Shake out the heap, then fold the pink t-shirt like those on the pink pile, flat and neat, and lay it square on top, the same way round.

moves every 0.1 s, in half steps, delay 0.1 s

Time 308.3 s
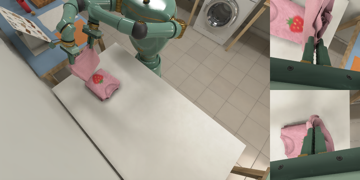C565 R402662375477593470421500562003e410625461 L426665405465582455414490550007e508621395

hold
hold
hold
hold
hold
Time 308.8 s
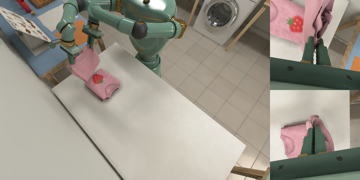C565 R402662375477593470421500562003e410625461 L426665405465582455414490550007e508621395

hold
hold
hold
hold
hold
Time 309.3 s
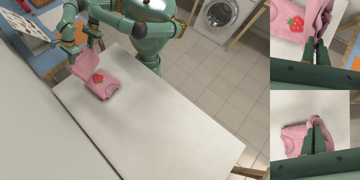C565 R402662375477593470421500562003e410625461 L426665405465582455414490550007e508621395

hold
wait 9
R499504502 L500506500
R498510503 L498514499
R496518502 L498524496
R496522502 L499532494
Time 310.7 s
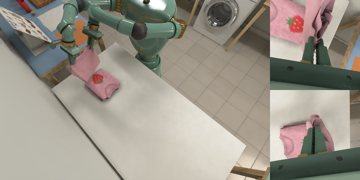C565 R401664375477593470421500562003e410626461 L425668404465582455414490550007e507623395

R498524503500498500500 L500534493500498500500
R499526502 L502534494
R500528500 L505534496502498501500
R503528500 L508534496
R509524494 L512528491502496501500
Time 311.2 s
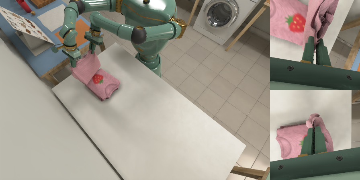C565 R401672375477593470421500561003e408630462 L426678403465582455413489548007e507628392

R516518492 L517518488502494504500
R524512485500500503500 L525514483504494505500
R530512480502500504500 L527512480504496505500
R529514477502498504500 L526512479504496505500
R527516480 L523514482505494504500
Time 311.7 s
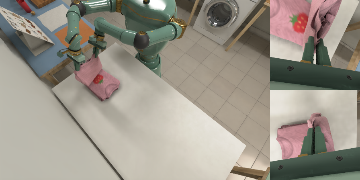C565 R407676370475593472421497561003e411632457 L432682398463582456412484544007e512631384

R525516483500500503500 L522516484505494504500
R524518485 L522518484504496505500
R525520483499500504500 L522518484504496505500
R523522482 L521518486505494504500
R522522484500500503500 L521518486505494504500
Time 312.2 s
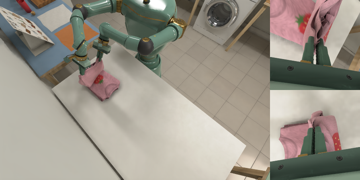C565 R413682366473592472421495561003e414634451 L437687394462582457410479539007e517634377

R522520487502498504500 L521520486504496505500
R524520485 L521520486504496505500
R524522485502500501500 L518520486505496504500
R521522486502500501500 L518520486505496504500e515502486
R521522486502500504500 L518520486504496505500e518498486
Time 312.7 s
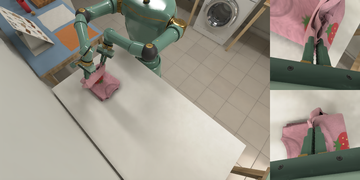C565 R418688361471592473421493561003e419637446 L442693390460582459410473535007e522637371

R521524486 L520520487504494505500
R521524486500500503500 L518522489505496504500
R516518489 L513518490503496502500
R512512494502498501500 L510512493
R507506498
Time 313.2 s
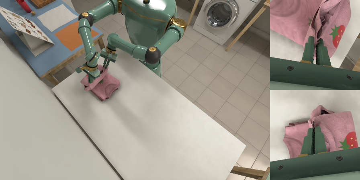C565 R423694358469592474421490561003e423640442 L446698387459582460410470531007e526640368

hold
hold
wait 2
L502500501500500503500
hold
L500498500500500500500
